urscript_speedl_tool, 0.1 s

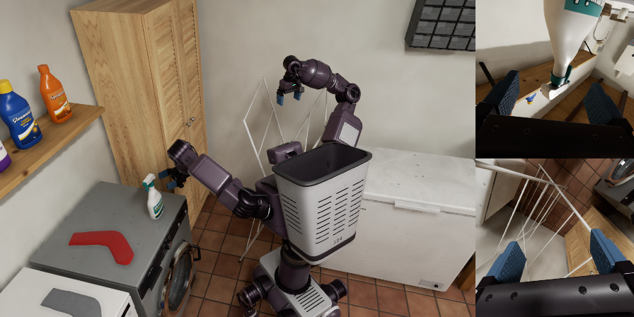R 244 702 1396, 0 100 0, -86 0 -52, 94. L -395 1113 1267, -81 0 -59, 59 0 -81, 94. Camera 1299, 0 61 80, 100 1 0

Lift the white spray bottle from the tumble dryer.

speedl(in_tool([0.000, -0.001, 0.000, 0.00, 0.00, 0.00]), a=5) # right
rq_move(0) # right
speedl(in_tool([-0.011, 0.010, 0.047, -0.09, 0.00, 0.03]), a=5) # left
rq_move(81) # left
